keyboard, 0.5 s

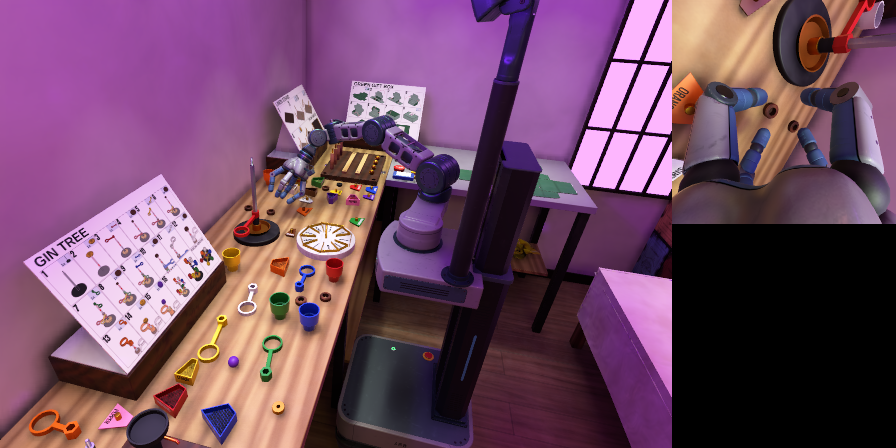R -187 707 1399, -52 77 -38, -85 -40 34, 65, tips 0 -42 157, 42 0 158, 0 42 158, -43 0 157. Base. Camera 802, 2 51 86, 100 -4 0

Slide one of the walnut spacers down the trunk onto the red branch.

> a7 f13 w27 i1 q4 j5
